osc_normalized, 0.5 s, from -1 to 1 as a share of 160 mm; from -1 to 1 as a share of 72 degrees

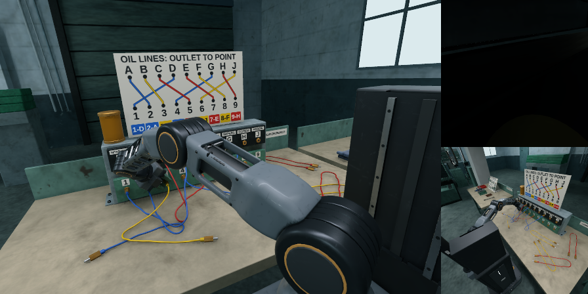R 185 -641 70, -61 -42 -67, -74 0 68, 30. Base. Camera 294 176 452, -38 -87 -30, -91 42 -5

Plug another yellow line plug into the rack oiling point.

[0.224, 0.363, 0.420, -0.008, -0.053, -0.151, 0.35, -0.001, 0.000, -0.001]
